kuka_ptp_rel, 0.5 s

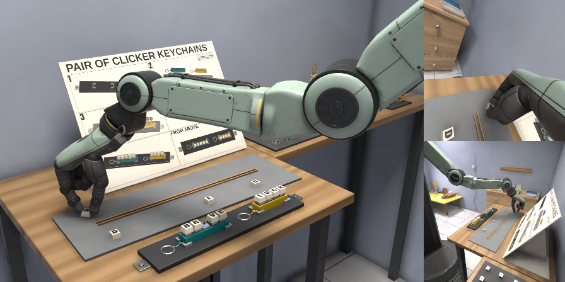R joints -35 37 55 9 -55 -16, 657 454 31, 1 0 -100, 67 74 0, 2, tips 19 40 149, 22 68 150, 8 52 83, -13 48 74. Torso joints 677. Base. Camera -148 647 486, 80 -47 -38, -51 -86 0

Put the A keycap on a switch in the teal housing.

PTP_REL {A1 4.02, A2 -13.46, A3 24.02, A4 7.61, A5 -15.39, A6 -13.37}
GRIP(0.4)
SET_middle({middle_x 0.0, middle_y 1.3, middle_z -1.5})
SET_ring({ring_x 0.0, ring_y 1.1, ring_z -0.8})
